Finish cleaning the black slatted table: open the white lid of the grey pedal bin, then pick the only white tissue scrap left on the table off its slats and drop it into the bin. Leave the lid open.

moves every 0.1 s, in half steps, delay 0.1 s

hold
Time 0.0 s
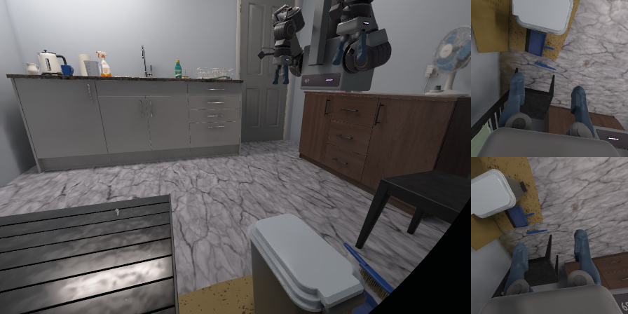C519 R545498478500600500470500595072e553424535 L576485408500600500470500595072e594413464

Le511496498
Le527488494
Le541484490
Le545482488
hold
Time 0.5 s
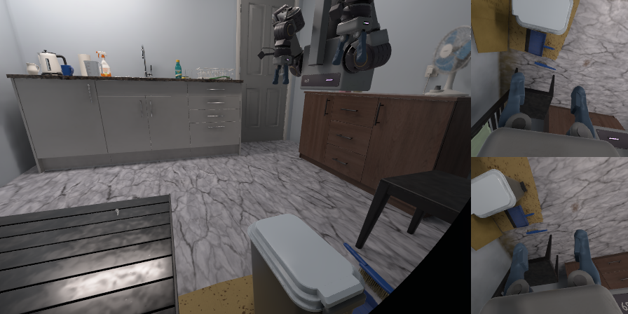C519 R545498478500600500470500595072e553424535 L576485408500600501470500595072e598411463

hold
hold
hold
B501499502
B502498507
B504495514
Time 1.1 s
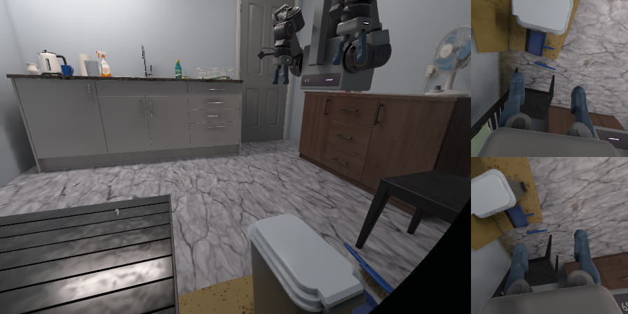C519 R545498478500600500470500595072e553424535 L576485408500600500470500595072e602410462

B507493522
B510490529
B512488537
B514485544
B517483551
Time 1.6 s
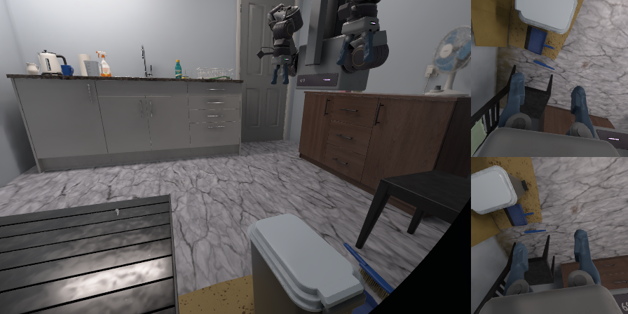C519 R543498475500600500462500592072e547424532 L580485407500600500462500593072e601410464

B519481557
B521479562
B523478567
B525476573
B526475577
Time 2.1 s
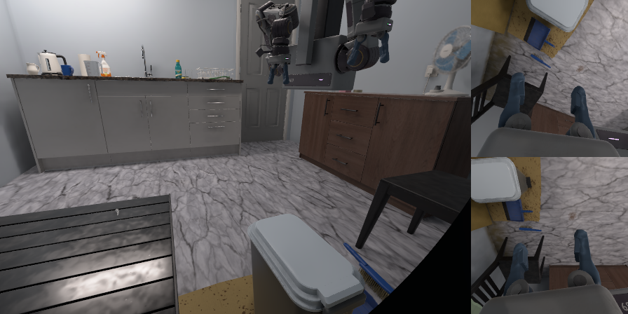C519 R540498467500600500443500582072e532424524 L590485409500600500444500583072e599410469

B527474580
B528474583
B529473586
B530472587
B530472588
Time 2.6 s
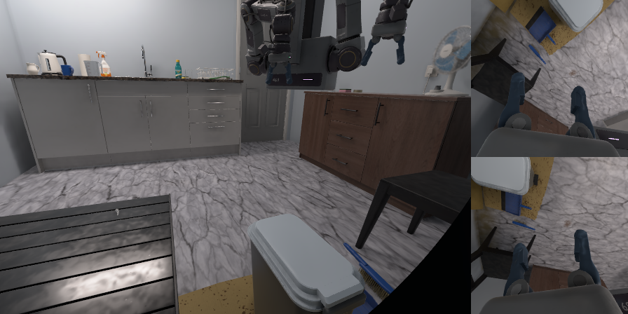C519 R539498455500600500422500562072e514424507 L604485414500600500422500563072e595410474

B530472588
B530472588
B530472587
B529473585
B528473582
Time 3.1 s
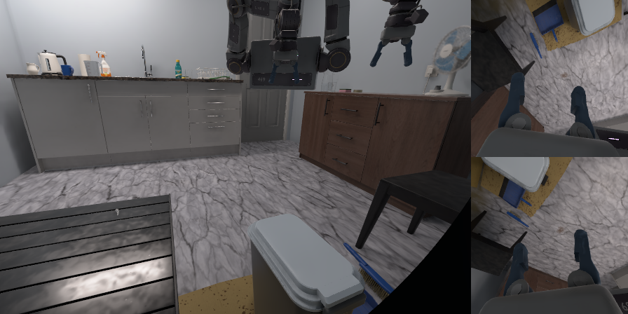C519 R541498442500600500406500535072e502424484 L616485423500600500406500535072e589410477

B527474579
B525476575
B524478571
B522479566
B520480560
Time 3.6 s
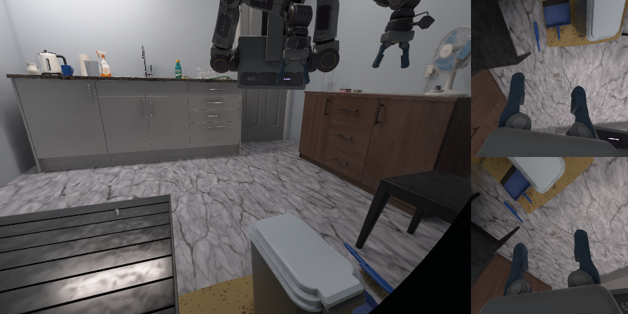C519 R547498432500600500400500507072e497424461 L624485435500600500400500508072e583410479

B518482554
B516484548
B513486542
B511488534
B509491527
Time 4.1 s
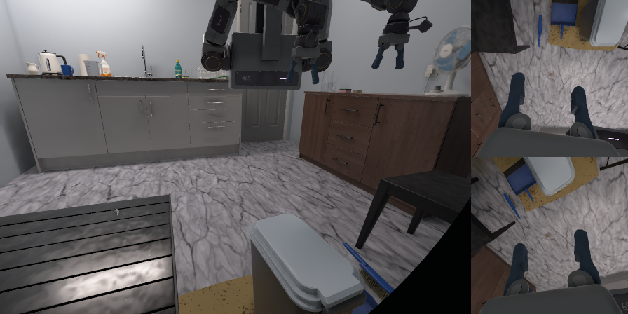C519 R552498426500600500401500488072e498424446 L627485443500600500401500489072e578410479

B506494519
B503496511
hold
hold
hold
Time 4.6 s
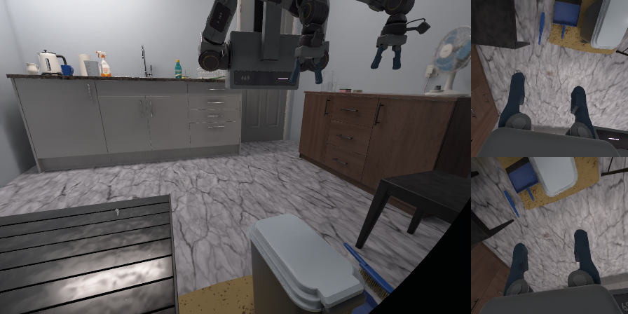C519 R554498425500600500402500482072e498424441 L628485446500600500401500483072e577410479

hold
hold
hold
R500506500e500506500 L500506500e500506500
R500522500e500522500 L500522500e500522500
R500540500e500540500 L500540500e500540500
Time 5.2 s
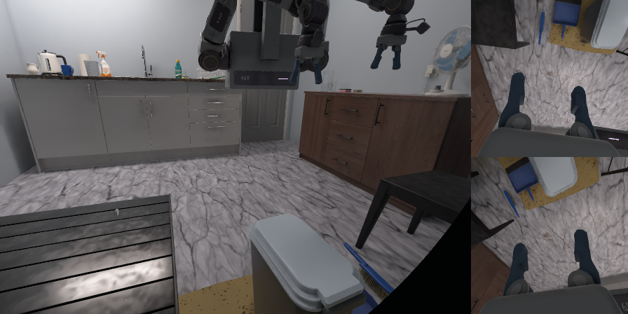C519 R554498425500600500402500482072e498424441 L628485446500600500401500483072e577410479

R500556500e501552497 L500556500e501552497
R500560500e501556497 L500560500e501554497
R500558500e501554497 L500558500e501552497
R500544500e499548503 L500544500e499550503
R500526500e498532504 L500526500e499536506
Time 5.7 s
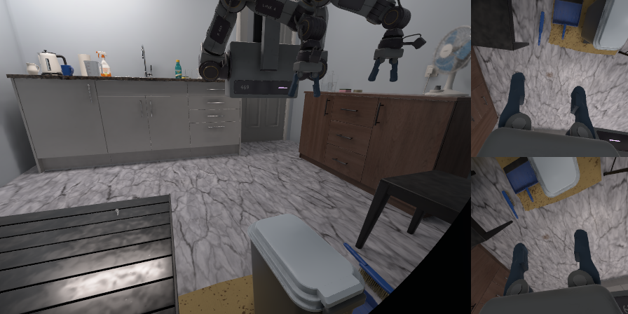C519 R554509424500600500402500482072e498435440 L628496446500600500401500483072e577420478

hold
hold
hold
hold
hold
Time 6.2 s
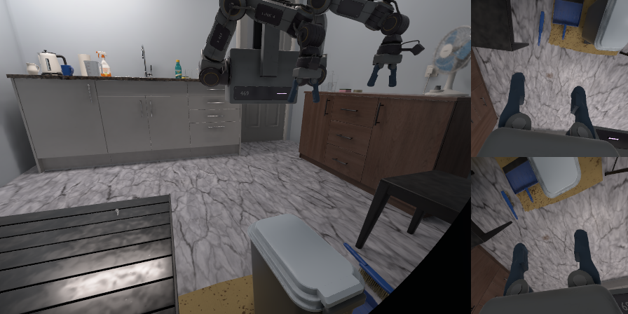C519 R554512424500600500402500482072e498439441 L628499446500600500401500483072e577424479

R488524500500500500460
R475550502500498500460
R459580503500496500460
R450600504500494500500
R447612503500492500463
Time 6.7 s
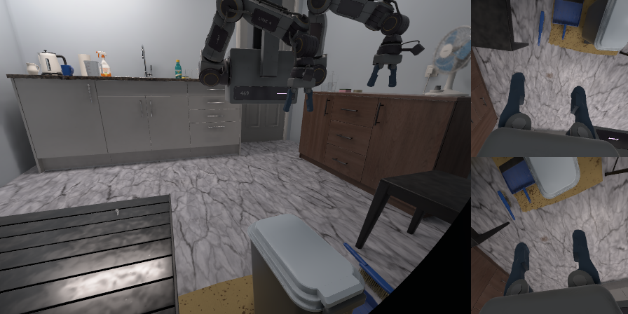C519 R549522425500600500402500481063e496441437 L628499446500600500401500483072e577424479

R447618503500492500500
R448618505500490500500
R449618507499490498500
R454620506493490497500
R457620504484490494500
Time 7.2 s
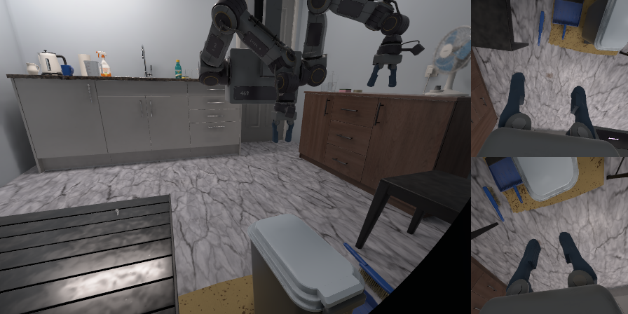C519 R538547426500600500403500474030e494451427 L628499446500600500401500483072e577424479

R462622503472490490500
R464622504465490487500e535584477
R467622505460492486500e543600482
R472622504460492486500e536628482
R477622505458492487500e522654483
